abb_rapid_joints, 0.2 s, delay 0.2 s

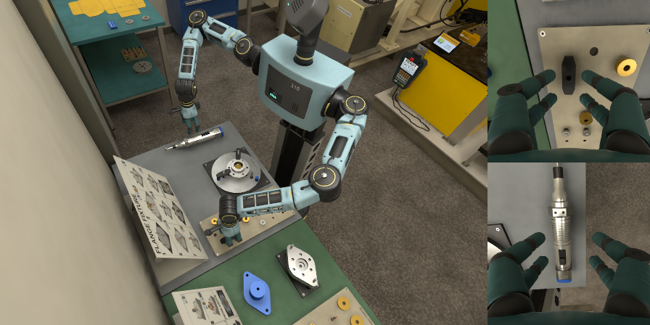R joints 48 94 -72 132 -104 70 -29, 317 -349 101, 0 0 -100, -36 -93 0, 59, tips 19 -38 131, 19 38 131, -19 37 131, -19 -38 131. L joints 79 24 -103 67 -93 70 -63, 548 138 43, -1 -1 -100, -31 -95 1, 32, tips 18 24 131, 19 -24 131, -19 -24 131, -19 24 131. Torso joints 804. Base. Camera 845 428 1079, -45 -38 -81, -69 72 5
T_ROB_R: MoveAbsJ [48.4,94.4,-72.3,131.9,-104.4,70.5,-28.6], vmax, fine, tool0;
T_ROB_R: g_MoveTo 59.0;
T_ROB_R: Set_thumb [18.6,-37.6,131.2];
T_ROB_R: Set_index [18.6,37.6,130.9];
T_ROB_R: Set_middle [-18.6,37.4,130.8];
T_ROB_R: Set_ring [-18.6,-37.7,130.8];
T_ROB_L: MoveAbsJ [78.6,23.9,-102.7,67.0,-92.7,69.9,-63.5], vmax, fine, tool0;
T_ROB_L: g_MoveTo 31.9;
T_ROB_L: Set_thumb [18.4,23.6,130.6];
T_ROB_L: Set_index [18.6,-24.5,131.0];
T_ROB_L: Set_middle [-18.6,-24.5,130.9];
T_ROB_L: Set_ring [-18.6,23.7,130.7];
Set_torso [803.7];
Set_base [0.0,0.0,0.0];

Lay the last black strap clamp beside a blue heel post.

T_ROB_R: MoveAbsJ [48.4,94.4,-72.3,131.8,-104.3,70.5,-28.6], vmax, fine, tool0;
T_ROB_R: g_MoveTo 59.2;
T_ROB_R: Set_thumb [18.3,-38.0,130.6];
T_ROB_R: Set_index [18.6,38.5,130.9];
T_ROB_R: Set_middle [-18.6,38.1,130.9];
T_ROB_R: Set_ring [-18.6,-38.3,130.8];
T_ROB_L: MoveAbsJ [78.2,23.7,-103.0,66.9,-93.3,69.1,-63.2], vmax, fine, tool0;
T_ROB_L: g_MoveTo 32.3;
T_ROB_L: Set_thumb [18.4,23.5,130.6];
T_ROB_L: Set_index [18.6,-23.8,130.9];
T_ROB_L: Set_middle [-18.6,-24.2,130.8];
T_ROB_L: Set_ring [-18.6,23.5,130.2];
